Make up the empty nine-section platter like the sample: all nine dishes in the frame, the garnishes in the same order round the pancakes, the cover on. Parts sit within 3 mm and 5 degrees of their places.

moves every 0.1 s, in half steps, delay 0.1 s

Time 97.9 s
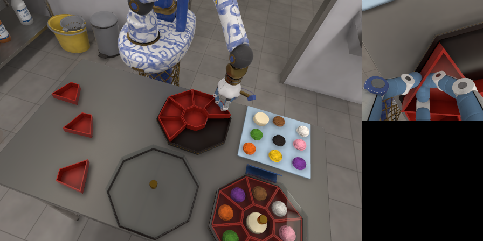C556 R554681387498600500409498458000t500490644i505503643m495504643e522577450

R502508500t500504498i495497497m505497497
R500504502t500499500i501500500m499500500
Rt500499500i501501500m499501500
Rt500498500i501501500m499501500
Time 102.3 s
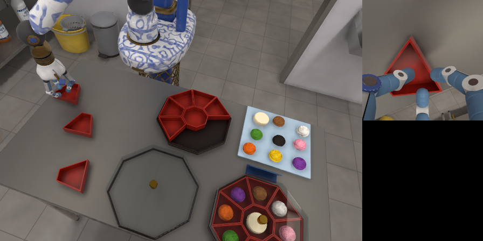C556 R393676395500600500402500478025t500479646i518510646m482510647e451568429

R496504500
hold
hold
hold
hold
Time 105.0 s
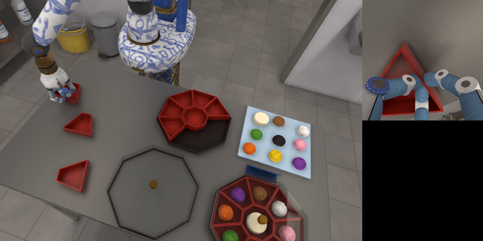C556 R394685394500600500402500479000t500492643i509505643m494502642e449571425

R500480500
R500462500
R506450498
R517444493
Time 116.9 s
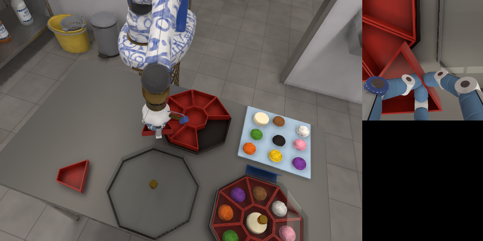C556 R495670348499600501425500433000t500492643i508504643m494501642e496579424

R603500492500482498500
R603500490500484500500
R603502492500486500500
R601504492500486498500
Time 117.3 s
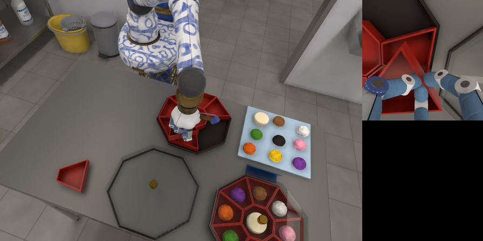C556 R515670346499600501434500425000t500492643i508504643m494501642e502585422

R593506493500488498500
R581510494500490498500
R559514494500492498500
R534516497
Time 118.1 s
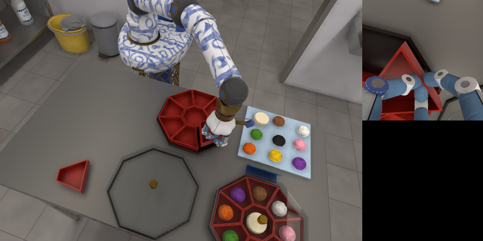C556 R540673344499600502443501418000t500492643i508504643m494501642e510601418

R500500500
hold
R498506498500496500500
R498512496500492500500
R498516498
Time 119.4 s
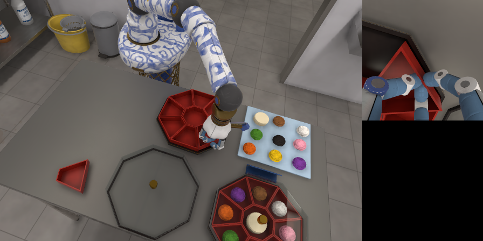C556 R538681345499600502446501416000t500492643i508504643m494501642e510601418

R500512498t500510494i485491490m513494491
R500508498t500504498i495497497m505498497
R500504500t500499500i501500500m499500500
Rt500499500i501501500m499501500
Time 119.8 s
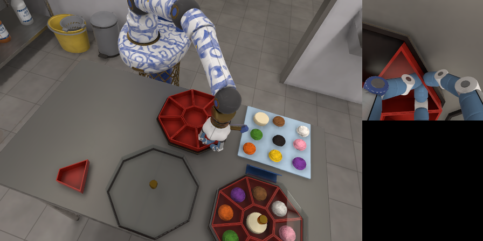C556 R538683344499600502445501416001t500491643i509505644m494501642e510603417

R500502500t500498500i501501500m499501500
Rt500498500i501501500m498501500
Rt500497500i503501500m497502500
Rt500497500i503502500
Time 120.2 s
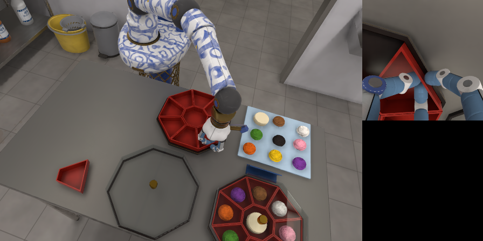C556 R539683344499600502446501416006t500488644i511506644m492502642e510603417

Rt500499500i502501500
R500496500
R500482502t500497501i502501501m496504502
R498466500t500495502i503502502m494505503
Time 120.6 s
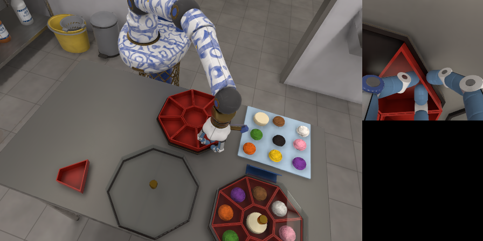C556 R539683344499600502446501416010t500487644i513507644m489504642e510603417

R494460500500498500500t500494502i504503502m494505503
R486462497500496500500t500496502m496504503
R465474491500492502500t500497501i503502501m497503502e490484501
R439482483500486502500e482482497
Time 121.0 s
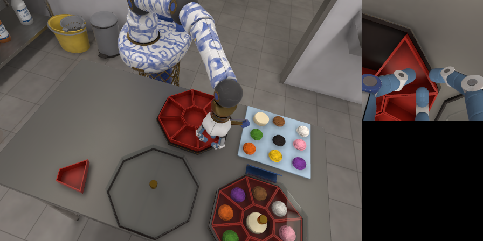C556 R535674343499600501448500414023t500480646i517510646m483510646e508598418

R420490476498480504500
R404496473496474506500
R400498472496472504500
R400498472496470504500
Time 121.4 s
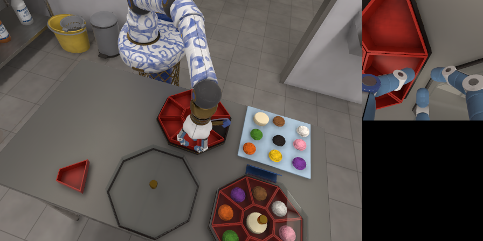C556 R515673338497600499465498406026t500479646i518511646m482510647e501593416

R400498472496470506500
R402500472496468506500
R400500472496468506500
R400500472494468506500
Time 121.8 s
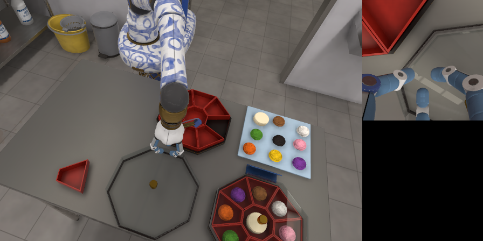C556 R496673332495600495485494401026t500479646i518511646m482510647e493591414

R400500472494466504500
R400498472494466504500
R398498472494468504500
R400498474494468504500
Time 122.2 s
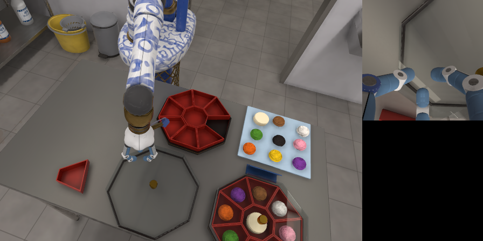C556 R474673326495599489511490401026t500479646i518511646m482510647e482590411

R400500472494468502500
R400500472494470502500
R400502472494472502500
R402502472494472502500
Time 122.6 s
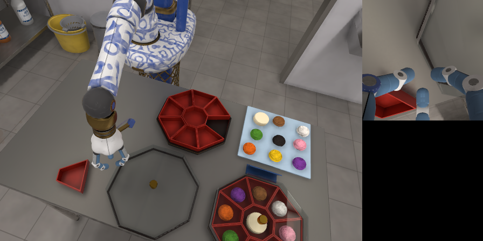C556 R452673319497599484534486407026t500479646i518511646m482510647e468592408

R408506475494476502500
R419510480496480500500
R445514486496486500500
R467518491498492500500
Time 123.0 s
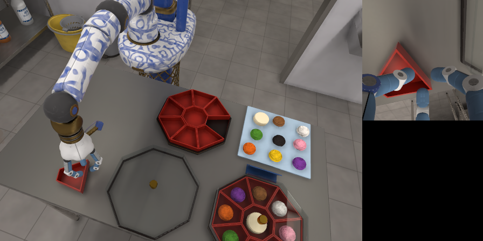C556 R432675314500598480550483415026t500479646i518511646m482510647e452604405

R486512495498496502500
R496504498
hold
hold
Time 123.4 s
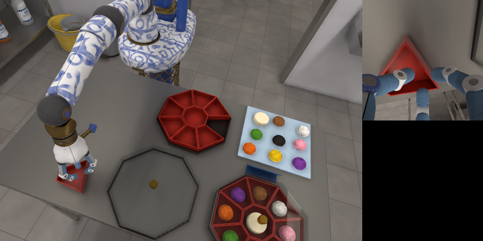C556 R430677313500598479552482416026t500479646i518511646m482510647e451606404

R502510496
R504520494
R504524496
R502524498500500498500t500502500i498499500m502498500
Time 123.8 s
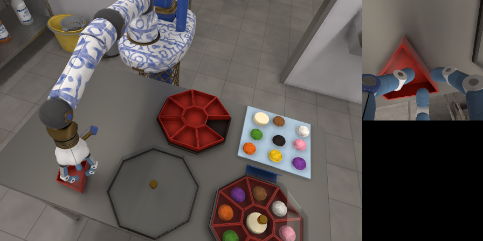C556 R431680312500598479552482416026t500479646i518511646m482510647e451608404

R500522500t500504500i496498500m504498500
R500520500m504498500
R500512500i497498499m504498499
R500504500t500508497i489493495m512493494
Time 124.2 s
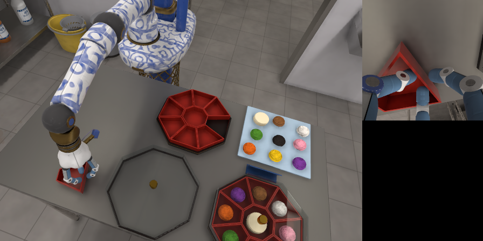C556 R431685312501598479552482416018t500483646i515509646m486508647e450611403

Rt500501500i498499499m503498499
Rt500506497i492495496m508495496
Rt500510495i487493492m513493492
Rt500517490i479488484m521488484
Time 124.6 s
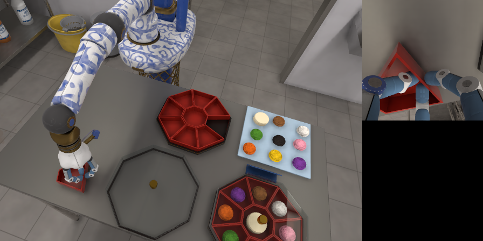C556 R431685312501598479552482416005t500488644i510505644m492504644e450611403

Rt500514492i480489486m518491487
Rt500513492i480489486m518492487
Rt500513493
R500496500
R500482500
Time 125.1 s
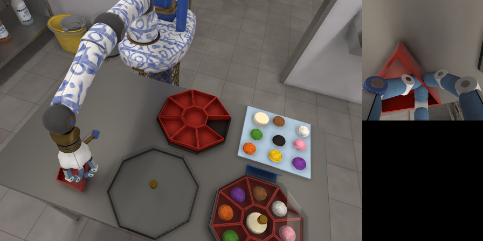C556 R431685312501598479552482416000t500492643i508504643m494501642e450611403

R500464502
R504448502500502500500
R512442505
R537450513500504500500
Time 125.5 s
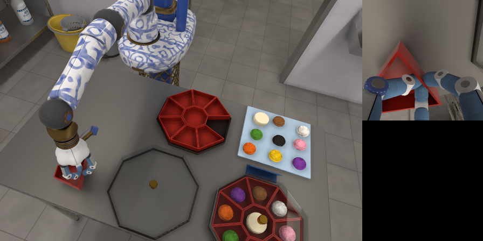C556 R432676312501598479551482416000t500492643i508504643m494501642e451605404

R562462525500504500500e552422522
R582476532500506500500
R591490537502508500500
R595496539502508500500
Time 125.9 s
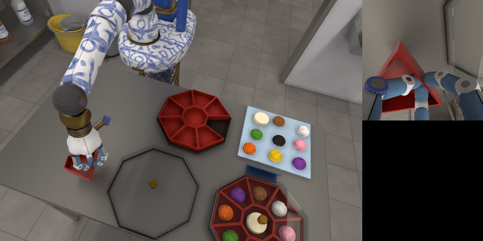C556 R444670317500598479548481414000t500492643i508504643m494501642e460593408

R597498538500508500500
R597498538500508500500
R595498537502508500500
R595500537502508500500
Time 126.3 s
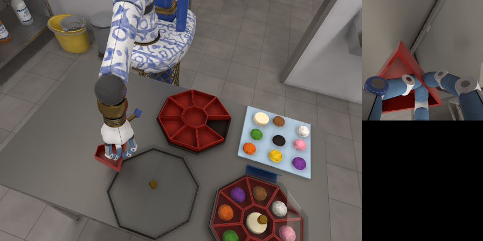C556 R467669327498598479542482411000t500492643i508504643m494501642e477580417

R597500538502508500500
R597498538502508498500
R595498539500508498500
R595498537500508500500
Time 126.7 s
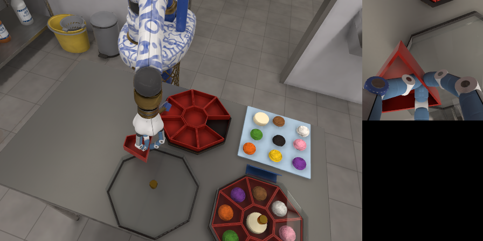C556 R486669334497598480537482409000t500492643i508504643m494501642e485576422

R597500538502508500500
R597500538502508500500
R595498539502508500500e554502528
R595498539500508498500
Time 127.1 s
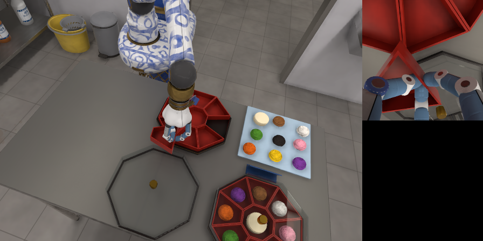C556 R509669344495598480531483406000t500492643i508504643m494501642e499575429

R597500538500508498500
R595500537502508500500
R595500537502508500500
R597500540500508500500
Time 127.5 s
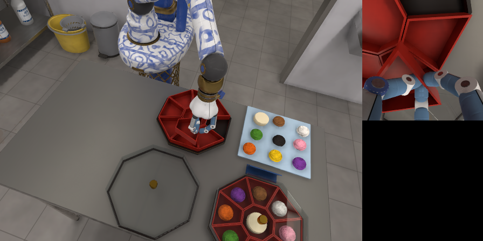C556 R530669352494598481525483405000t500492643i508504643m494501642e509577435

R595500537500506500500
R586506535500506498500
R574510530500504498500
R554514522500502500500
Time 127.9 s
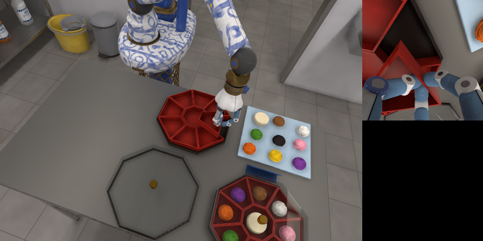C556 R548670359493598481520483403000t500492643i508504643m494501642e516580438

R533516513500502500500
R514512505
hold
hold
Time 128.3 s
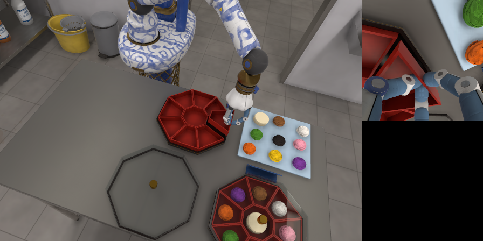C556 R556673362493598482518483403000t500492643i508504643m494501642e521584439

hold
R496508498502500500500
R496516498504498502500
R498518498
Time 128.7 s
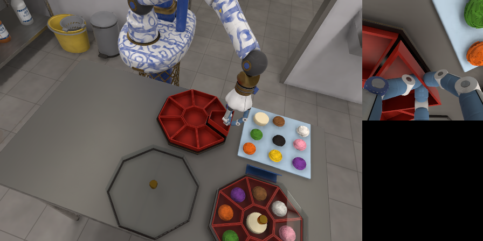C556 R556675362492598483519485403000t500492643i508504643m494501642e521585438

R498518500
R494516502
R492514503
R494510502
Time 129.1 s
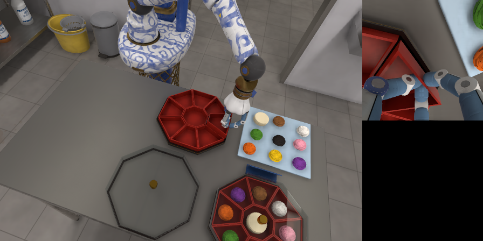C556 R555678362492598483519485403000t500492643i508504643m494501642e521586437

R496510502
R496512502
R500514500
R502514500
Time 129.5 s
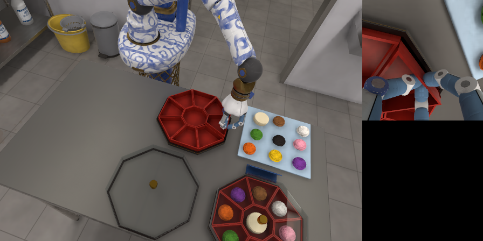C556 R554681362492598483519485403000t500492643i508504643m494501642e521586437

R502512498t500510495i485491490m514494491
R500506500t500503498i494497497m505498497
R500504500t500499500i501500500m499500500
Rt500499500i501501500m499501500
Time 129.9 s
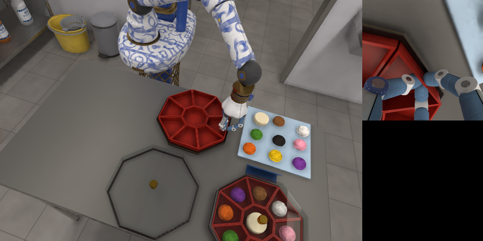C556 R555683362492598483519485403001t500491643i509505644m494501642e522588436

Rt500499500i501501500m499501500
Rt500498500i501501500m498501500
Rt500496500i503502500m497502500
hold
hold
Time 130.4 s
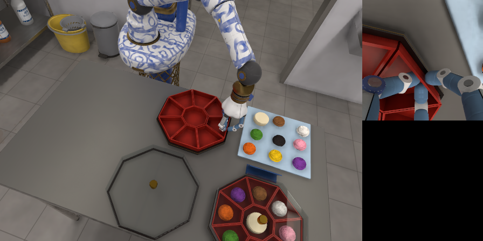C556 R555683362492598483519485403009t500486644i512507644m490503643e522588436

R498482500t500500499i501500500
R498466502t500497501i503502501m495504502
R496462504t500489502i509506502m489508503
R490470505t500482503i515509502m483511503
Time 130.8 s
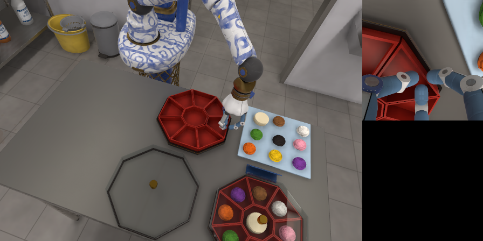C556 R555679362492598483519485403014t500484644i514508644m488506644e521586437

R473482516502502500500t500479502i518511502m481512502e491472517
R452490530504504500500t500481501i516510501m483511501e484460525
R433494541504506498500
R420496550504508498500i506503500m494504500
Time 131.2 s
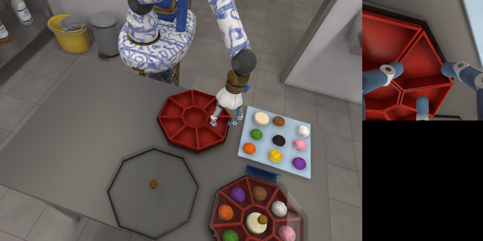C556 R545675368493599485517486402064t500459647i534520647m466520646e516576442

R414498554504508498500m497502500
R414500554506508498500
R414500554508510499500
R412500553506510498500
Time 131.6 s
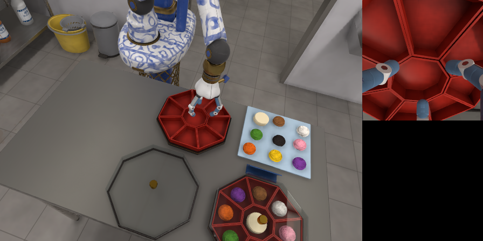C556 R528675379494599488511489401069t500457646i537521646m463521646e509567447

R411500555506510498500
R411498555506510496500
R412498553508510497500
R412500553508510499500
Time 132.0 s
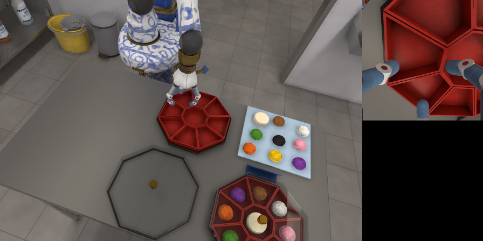C556 R507675393496600493503493400069t500457646i537521646m463521646e494556454

R412500551506510498500e458476525
R412500553506510498500
R412500553506510498500
R412500551506508498500
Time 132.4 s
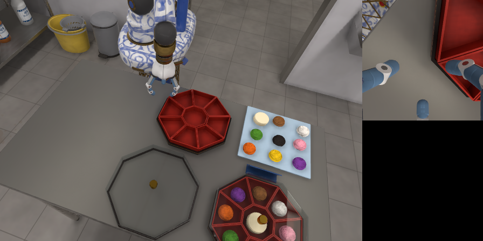C556 R487675405498600497495497400069t500457646i537521646m463521646e483551459

R420498548504506498500
R429498543504506498500
R445500532
R464500521502504500500
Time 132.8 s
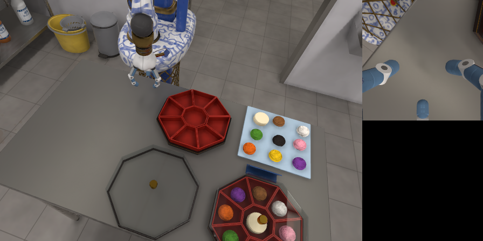C556 R473675414500600499491499400069t500457646i537521646m463521646e476548464

R483500511
hold
hold
hold
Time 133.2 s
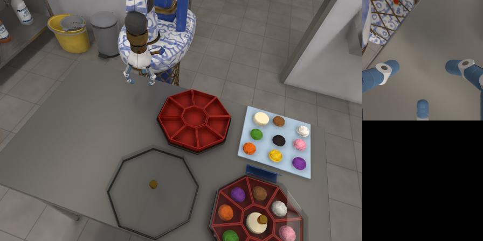C556 R470675416500600500490500400069t500457646i537521646m463521646e473548465

hold
B500502500
B500506500
B500512500
B500516500
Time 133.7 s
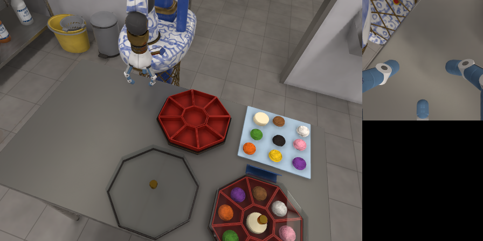C556 R472675415500600500490500401069t500457646i537521646m463521646e476548464

B499520500
B499525500
B500529500
B500533500
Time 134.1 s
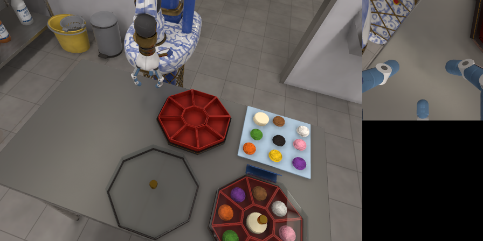C556 R481675412500600500490500401069t500457646i537521646m463521646e486548461

B499536500
B499539500
B500542500
B500545500
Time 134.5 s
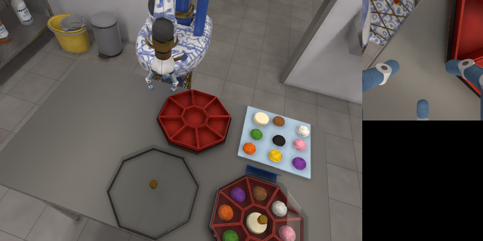C556 R497675408500600500490500401069t500457646i537521646m463521646e502548456

B499547500
B499549500
B499551500
B499552500
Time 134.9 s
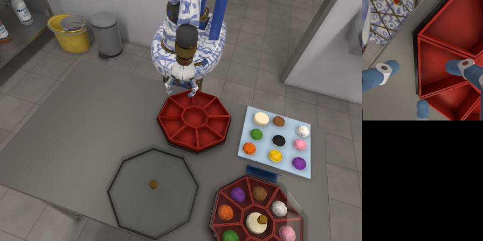C556 R517675401500600500490500401069t500457646i537521646m463521646e523548450

B499552501
B499552501
B499552500
B500552500
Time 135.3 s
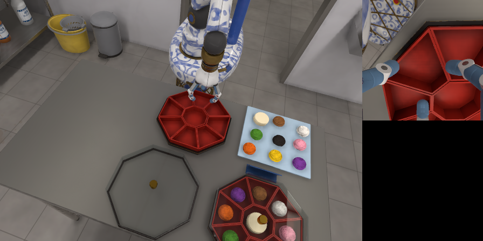C556 R536675395500600500490500400069t500457646i537521646m463521646e539548445

B500551500
B499549500
B499547500
B499545500
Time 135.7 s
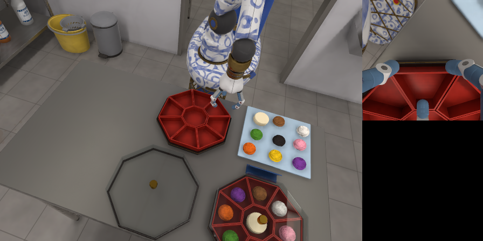C556 R558675389500600500490500400069t500457646i537521646m463521646e561548438

B500543500
B500540500
B500536500
B499533500
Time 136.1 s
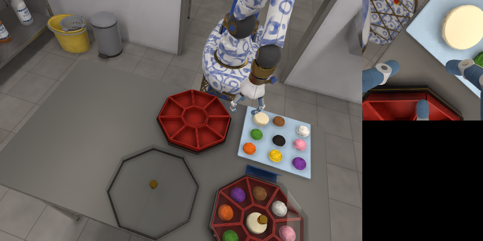C556 R576675383500600500490500400069t500457646i537521646m463521646e579548432

B499529500
B499525500
B500521500
B500516500
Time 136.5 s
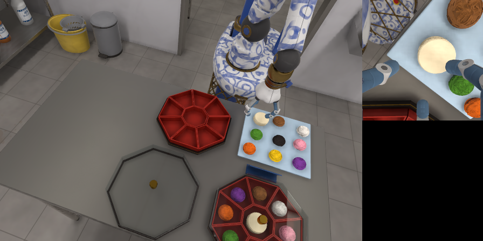C556 R589675379500600500490500400069t500457646i537521646m463521646e593548428

B500511500
B500507500
hold
hold
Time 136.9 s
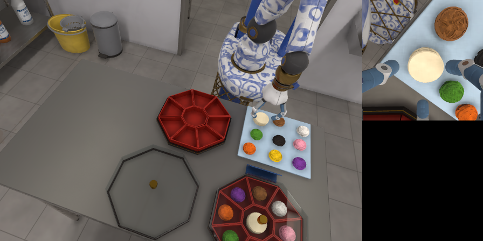C556 R594675378500600500490500400069t500457646i537521646m463521646e597548427

hold
hold
R500502500
R502510498
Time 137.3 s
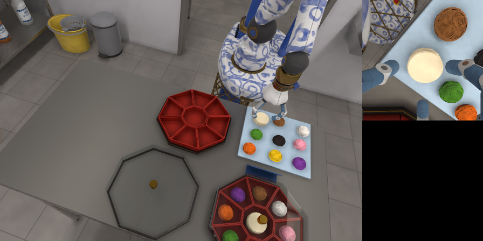C556 R593675378500600500490500400069t500457646i537521646m463521646e597548427

R506520496
R506528496
R504530496t500503500i498499500m502499500
R500524498i496498500m503498500
